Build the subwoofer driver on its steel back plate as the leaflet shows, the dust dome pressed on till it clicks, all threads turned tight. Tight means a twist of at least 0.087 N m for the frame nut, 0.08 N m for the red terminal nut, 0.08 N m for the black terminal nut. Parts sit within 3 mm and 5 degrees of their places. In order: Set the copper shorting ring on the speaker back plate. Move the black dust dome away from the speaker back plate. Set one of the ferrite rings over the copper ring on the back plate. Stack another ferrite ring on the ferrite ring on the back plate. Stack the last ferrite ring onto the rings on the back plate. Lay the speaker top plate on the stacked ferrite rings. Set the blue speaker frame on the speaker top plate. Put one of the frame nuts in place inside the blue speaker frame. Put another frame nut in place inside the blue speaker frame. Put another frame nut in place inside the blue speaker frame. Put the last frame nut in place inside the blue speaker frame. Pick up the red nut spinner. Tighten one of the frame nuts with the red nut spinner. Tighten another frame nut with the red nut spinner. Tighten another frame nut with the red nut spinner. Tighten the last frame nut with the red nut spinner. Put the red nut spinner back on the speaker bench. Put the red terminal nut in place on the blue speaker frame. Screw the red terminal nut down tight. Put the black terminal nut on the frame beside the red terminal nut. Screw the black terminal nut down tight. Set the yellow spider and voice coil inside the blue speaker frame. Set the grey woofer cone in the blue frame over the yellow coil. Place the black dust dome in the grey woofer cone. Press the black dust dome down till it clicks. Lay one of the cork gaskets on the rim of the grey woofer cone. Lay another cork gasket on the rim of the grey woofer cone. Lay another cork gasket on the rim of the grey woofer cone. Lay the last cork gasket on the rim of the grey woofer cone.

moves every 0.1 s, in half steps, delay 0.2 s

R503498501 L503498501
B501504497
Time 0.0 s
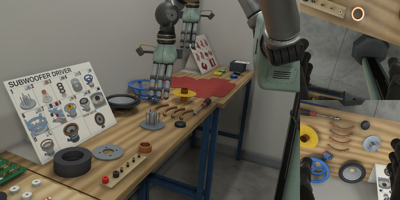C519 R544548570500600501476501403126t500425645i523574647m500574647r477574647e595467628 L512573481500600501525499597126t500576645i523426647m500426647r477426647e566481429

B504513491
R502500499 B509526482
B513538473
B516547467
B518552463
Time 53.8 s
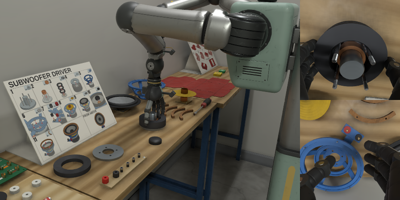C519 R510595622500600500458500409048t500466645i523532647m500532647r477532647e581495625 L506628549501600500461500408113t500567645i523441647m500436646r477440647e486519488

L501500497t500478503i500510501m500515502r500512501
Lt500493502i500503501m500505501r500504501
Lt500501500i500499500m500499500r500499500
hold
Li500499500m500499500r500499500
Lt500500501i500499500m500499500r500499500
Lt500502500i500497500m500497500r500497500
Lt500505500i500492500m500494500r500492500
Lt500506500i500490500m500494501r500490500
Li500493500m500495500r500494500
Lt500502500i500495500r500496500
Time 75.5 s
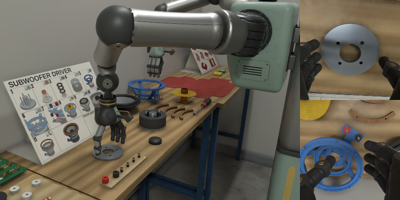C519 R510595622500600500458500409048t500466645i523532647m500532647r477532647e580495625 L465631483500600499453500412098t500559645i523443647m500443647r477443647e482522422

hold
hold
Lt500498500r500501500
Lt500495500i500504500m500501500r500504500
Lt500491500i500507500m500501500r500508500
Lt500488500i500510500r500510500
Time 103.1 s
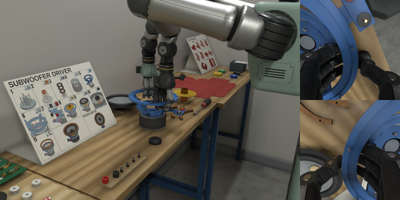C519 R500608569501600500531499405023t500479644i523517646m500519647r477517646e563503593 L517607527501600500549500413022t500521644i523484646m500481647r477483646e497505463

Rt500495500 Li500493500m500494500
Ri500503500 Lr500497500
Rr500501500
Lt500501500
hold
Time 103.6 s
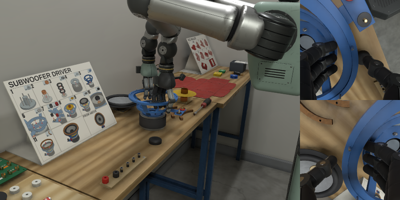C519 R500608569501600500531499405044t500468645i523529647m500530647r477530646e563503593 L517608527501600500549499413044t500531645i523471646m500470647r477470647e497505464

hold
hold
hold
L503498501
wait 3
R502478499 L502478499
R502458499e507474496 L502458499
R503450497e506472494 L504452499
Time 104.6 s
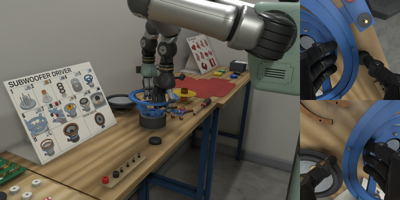C519 R499606569501600500531499405044t500468645i523529647m500530647r477530646e564502593 L517606527501600500549499413044t500531645i523471646m500470647r477470647e497504463

R503456497e504478492 L503458497
R502474499498500501500 L501474497
R502492499
hold
hold
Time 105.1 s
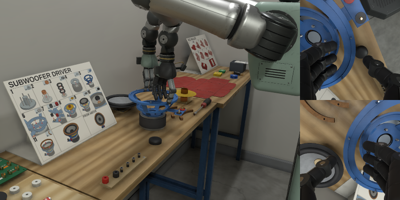C519 R500598569500600499531499405044t500468645i523529647m500530647r477530646e566497593 L517597527501600500548500413044t500531645i523471646m500470647r477470647e498499461

Lt500491500i500509501m500509500r500508500
L504498499t500488500i500507502r500512499
Li500508501m500509500r500515496
Li500510499m500507500r500514495
Lr500514495
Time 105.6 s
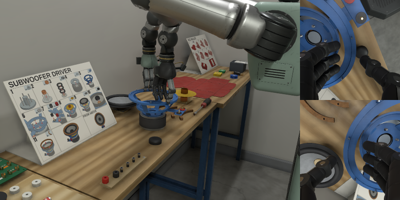C519 R500598569500600499531499405044t500468645i523529647m500530647r477530646e566497593 L517597527501600500548499413027t500522645i523477648m500478647r477481646e498499462

Lt500499500i500506499r500514494
Lm500501500r500513493
Lr500513493
Lr500512492
Lr500512492
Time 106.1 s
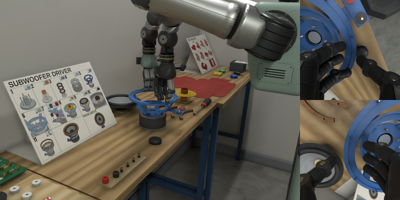C519 R500598569500600499531499405044t500468645i523529647m500530647r477530646e566497593 L517598527501600500548499413020t500520645i523485646m500482647r477501636e498499462

Lr500511491
Lr500510491
Lr500504494
Lr500505493
Lr500504494
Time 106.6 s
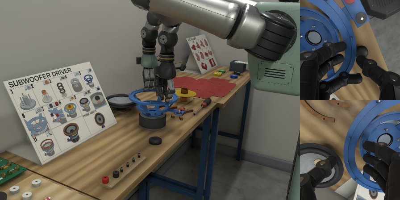C519 R500598569500600499531499405044t500468645i523529647m500530647r477530646e566497593 L517598527501600500548499413020t500520645i523485646m500482647r477516624e498499462

Lr500503494
Lr500502494
Lr500501495
Lr500501495
Lr500501495
Lr500501495
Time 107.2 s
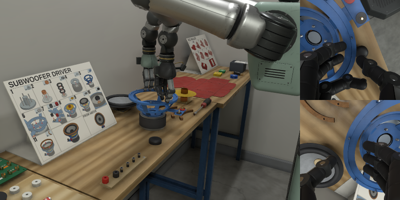C519 R500598569500600499531499405044t500468645i523529647m500530647r477530646e566497593 L517598527501600500548499413020t500520645i523485646m500482647r477520613e498499462

Lr500500496
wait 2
R508478504 L499480492e509472495
R518462511500496500500 L495464479500498500500e513454481
R544462525500492500500 L483468451501498502500e504468448
R571476541500488500500 L471486421e493492418
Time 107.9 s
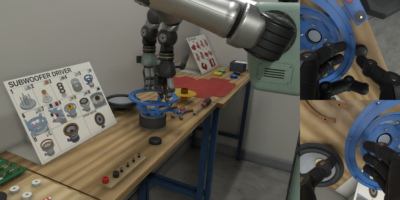C519 R501594570500600499533499405044t500468645i523529647m500530647r477530646e568494595 L516594525501600500549499413020t500520645i523485646m500482647r477520608e500494459

R586488555500482500500 L462502401501498502500e491504398
R593496562500478500500 L460514393e492516389
R595504563500476500500 L458526389502498499500e500524386
R597510562499474498500e581514565 L459534391503496501500
R594514559499474498500e579524560 L462540399
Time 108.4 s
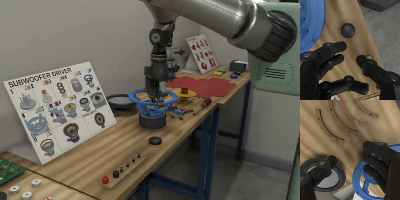C519 R524591585500600499549499413044t500468645i523529647m500530647r477530646e588488612 L505596499500600501550501414020t500520645i523485646m500482647r477520608e498495430

R594518561500472500500 L463550403501498502500
R597520562502472499500e589530550 L467564414e511562420
R594522561502472499500e591540545 L474572431e506560443
R592528560500472500500e590538535 L487568460e501542477
R594534561499472498500e592536528 L495556485e493536498
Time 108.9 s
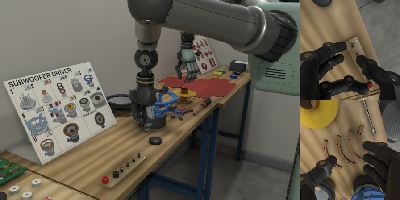C519 R549596602500600500570500428044t500468645i523530647m500530647r477530646e614496627 L495611475498600503552503415020t500520645i523485646m500482647r477520608e502509406

R592538560499474498500e590540522 L502530499
R589544557500476500500e591556518
R582552550500480500500e582564512
R569556542500484500500e565558505
R546552529502488499500e537544502
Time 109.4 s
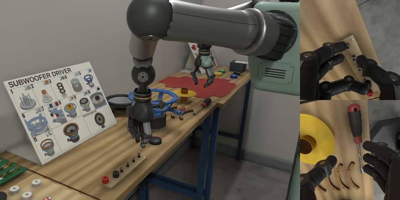C519 R573608618500600499584500447044t500468645i523530647m500530647r477530646e641510633 L495619473498600502552503415020t500520645i523485646m500482647r477520608e501513406

R523544513502492499500e513534502 L499500498502498499500
R508524504e501518502
Re498508501
R501498497
hold
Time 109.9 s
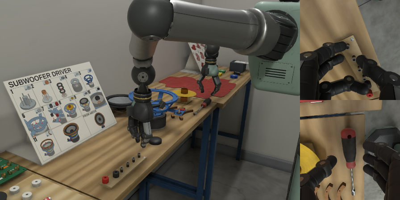C519 R579617623500600499588500452044t500468645i523530647m500530647r477530646e647518633 L494619473498600503553503415020t500520645i523485646m500482647r477520608e501514405

hold
hold
L497520505
L494540508e487528519
L496542508e489534512
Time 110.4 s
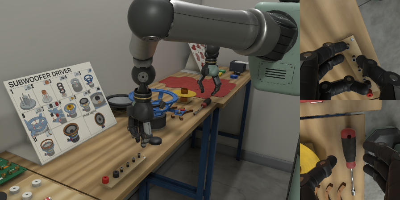C519 R579617623500600499588500452044t500468645i523530647m500530647r477530646e647519633 L494621473498600503553503415020t500520645i523485646m500482647r477520608e501515406

L499536503e493530511
L500528500
L502522499
L502512499
hold
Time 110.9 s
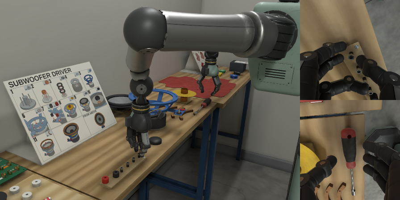C519 R579617623500600499588500452044t500468645i523530647m500530647r477530646e647519633 L493630475498600503553503415020t500520645i523485646m500482647r477520608e499521409

hold
Lt500492500m500508500
hold
hold
Lt500496500
Lt500494500m500503500
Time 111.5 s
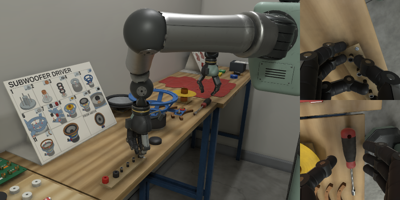C519 R579617623500600499588500452044t500468645i523530647m500530647r477530646e647519633 L493631475498600503553503415008t500514645i523485646m500489647r477520608e499522409

Lt500492499m500504499
Lt500490498m500506499
Lt500490496m500507498
Lt500489495m500509497
Lt500490493m500510495
hold
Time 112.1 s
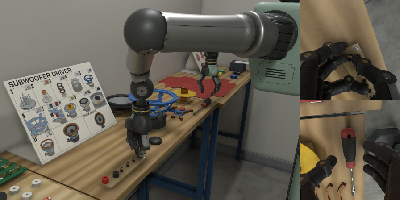C519 R579617623500600499588500452044t500468645i523530647m500530647r477530646e647519633 L494631474498600503553503415005t500511646i523485646m500488648r477520608e499522409

hold
hold
L500494500
hold
hold
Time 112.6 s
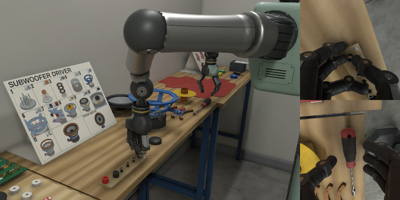C519 R579617623500600499588500452044t500468645i523530647m500530647r477530646e647519633 L494631474498600503553503415005t500511644i523485646m500489647r477520608e499522409

Lt500502503m500505499
Lt500504504m500508498
Lt500504505m500510498
Lm500511497
Lt500497501m500510497
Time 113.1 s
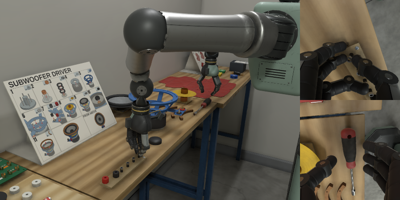C519 R579617623500600499588500452044t500468645i523530647m500530647r477530646e647519633 L493630475498600503553503415007t500514646i523485646m500489647r477520608e499521409

Lt500491497m500507496
L502496499
L502488499
L501472502t500495495m500497500
L502452506500502500500t500497495m500497500
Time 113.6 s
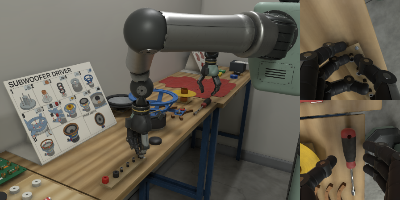C519 R579617623500600499588500452044t500468645i523530647m500530647r477530646e647519633 L493630475498600503553503415006t500515648i523485646m500491647r477520608e499521409

L503432522500504500500t500498495m500498500
L504418549500506500500t500496494m500502499
L507416570498508501500t500495496m500506499e483448563
L506422587497510499500t500495499m500509498e481442582
L507432595497510499500e487436599
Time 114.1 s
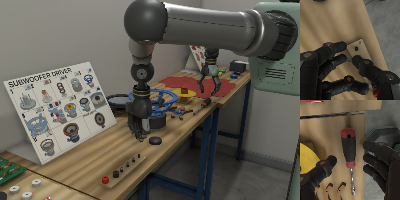C519 R579617622500600499588500452044t500468645i523530647m500530647r477530646e647519633 L494613483498600503550504413007t500511642i523485646m500487647r477520608e498511415

L508438599498510501500e493444604
L509444602500512500500t500500504m500504498e498456602
L510454604499512498500t500499504m500506497e504464600
R501498497 L509460607499512498500t500497503m500508496e517456613
L506468612500512500500t500495502m500509496e522466615
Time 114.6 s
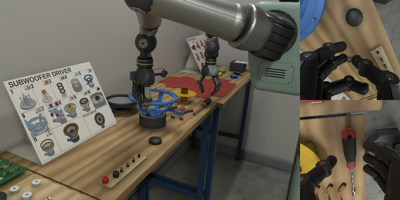C519 R579618623500600499588500452044t500468645i523530647m500530647r477530646e647518633 L496596510499600502540502408007t500513645i523485646m500488647r477520608e497497443

L507484609500510500500t500493499m500509496e523488611
L509502607502508499500t500492495m500510496
L506524587502506499500
L505550553500504500500t500501497m500495502
L503566522500504500500t500502499
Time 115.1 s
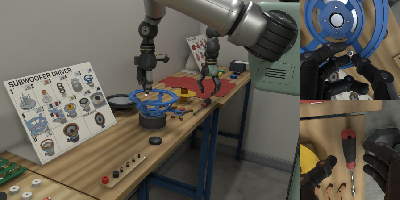C519 R580618623500600499588500452044t500468645i523530647m500530647r477530646e647519633 L498592541500600501531501405000t500509647i523485646m500495644r477520608e503495472

L499570504
L499564498503500501500m500498501
L501554496
L503538497
L501516497
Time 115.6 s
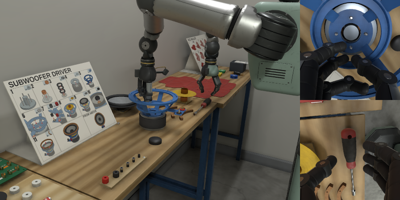C519 R579618623500600499588500452044t500468645i523530647m500530647r477530646e647519633 L498610546500600501530501404003t500511645i523485646m500490646r477520608e502507478

L501504497
L501498497
hold
hold
hold
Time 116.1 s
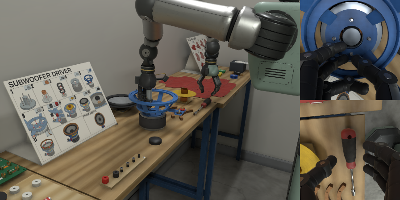C519 R579618623500600499588500452044t500468645i523530647m500530647r477530646e647519633 L498613546500600501530501404003t500511645i523485646m500490646r477520608e501508478

hold
hold
L501498496
hold
L501498496
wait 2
L501476497
L501452497
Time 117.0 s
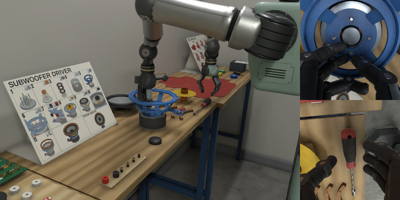C519 R579618623500600499588500452044t500468645i523530647m500530647r477530646e647519633 L498613546500600501530501404003t500511645i523485646m500490646r477520608e501508478

L501440496
L501440496
L499442496500502500500
L494446494502506499500
L471456484508518499500
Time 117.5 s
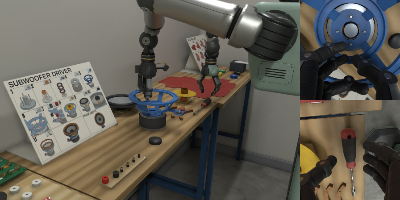C519 R579618623500600499588500452044t500468645i523530647m500530647r477530646e647519633 L498599546500600501529501404003t500511645i523485646m500490646r477520608e502500475

L443468475515534501500e488480445
L416484463525554504500e481486420
L401500457532570508500
L399518456535580516500
L404536460537580521500
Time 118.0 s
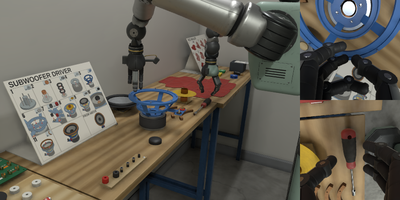C519 R579618623500600499588500452044t500468645i523530647m500530647r477530646e647518633 L480592540500598520489519403003t500511645i523485646m500490646r477520608e498496456

L421558467534572525500
L444572477529560524500
L472568491521540518500e487562475
L494556500510520511500
L508544510504508505500
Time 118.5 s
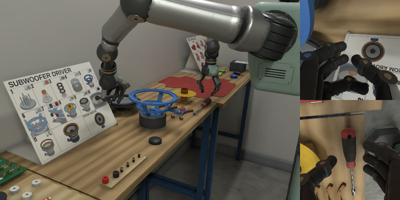C519 R579618623500600499588500452044t500468645i523530647m500530647r477530646e647519633 L461607533501589546432534435003t500511645i523485646m500490646r477520608e494510438

L515536518
L515534520
L513532519
L515534518
L515532518
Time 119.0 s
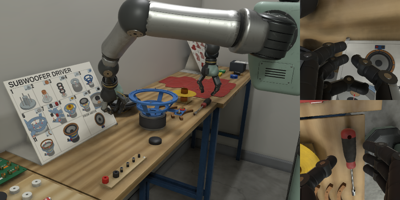C519 R579618623500600499588500452044t500468645i523530647m500530647r477530646e647519633 L463618538500588547429534438003t500511645i523485646m500490646r477520608e492517443

L514532516
L513528514
L507516508
hold
hold
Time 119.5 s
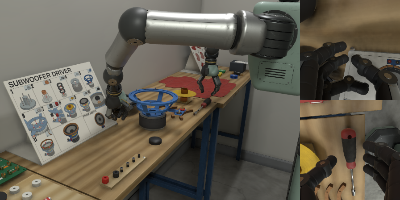C519 R579618623500600499588500452044t500468645i523530647m500530647r477530646e647519633 L467626542500588547429534438003t500511645i523485646m500490646r477520608e492522448

hold
L501500504505500496500
L501502510509502495500
L502502512508502493500
L504502513508500493500
L504508511505500496500
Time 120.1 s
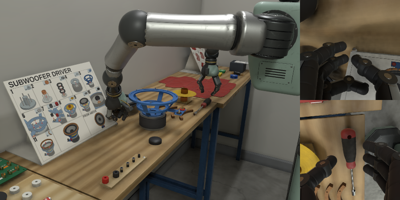C519 R579618623500600499588500452044t500468645i523530647m500530647r477530646e647519633 L466627544503586550430538440003t500511645i523485646m500490646r477520608e492525448

L503510508
L501506504
hold
hold
hold
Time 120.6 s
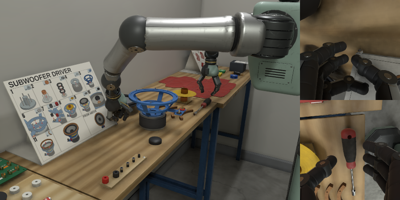C519 R579618623500600499588500452044t500468645i523530647m500530647r477530646e647519633 L467629547505585553431541441003t500511645i523485646m500490646r477520608e492527449

L501502496
L501506497
L501506497
L501504497
hold
hold
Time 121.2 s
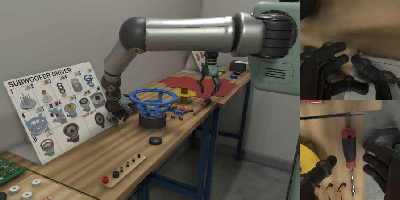C519 R579618623500600499588500452044t500468645i523530647m500530647r477530646e647519633 L467630547505585553431541441003t500511645i523485646m500490646r477520608e492528450

Lt500501500
Lt500502500
L501498497
L501492497501498497500
L499486498498496494500
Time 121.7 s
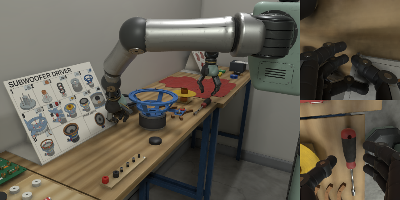C519 R579618623500600499588500452044t500468645i523530647m500530647r477530646e647519633 L467630547505585553431541441003t500511645i523485646m500490646r477520608e492528450

L497488499496488487500t500500501
L497494499492480477500t500499500e503498527
L497498499489476472500
L496496501489478474500
L501498497494486483500
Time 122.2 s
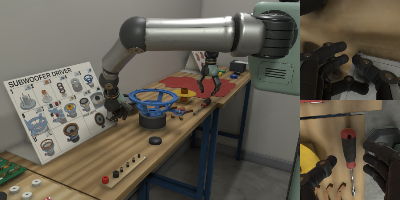C519 R579618623500600499588500452044t500468645i523530647m500530647r477530646e647519633 L467629547511586550444547432004t500512645i523485646m500490646r477520608e493528453

hold
L501500496500500500500
hold
hold
L501502497
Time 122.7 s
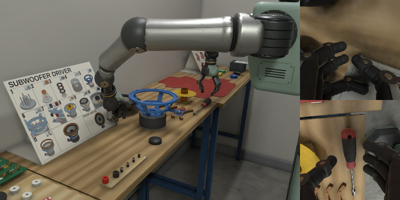C519 R579618623500600499588500452044t500468645i523530647m500530647r477530646e647519633 L466629547516587547455549426004t500512645i523485646m500490646r477520608e493529455

L501506497
L501506497
L501504497
L501502497
hold
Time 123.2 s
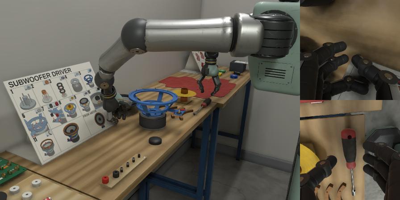C519 R579618623500600499588500452044t500468645i523530647m500530647r477530646e647519633 L466630547516587547454549426004t500512645i523485646m500490646r477520608e493529456

hold
Lt500501501
hold
hold
L503500497t500502501
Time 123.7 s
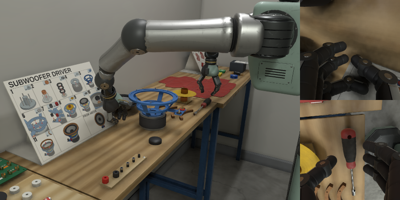C519 R579618623500600499588500452044t500468645i523530647m500530647r477530646e647518633 L466630547516587547454549426003t500511645i523485646m500490646r477520608e493530456

L507500496t500503501
L508500493t500504502
L508500493
L510502492t500505501
L509502490
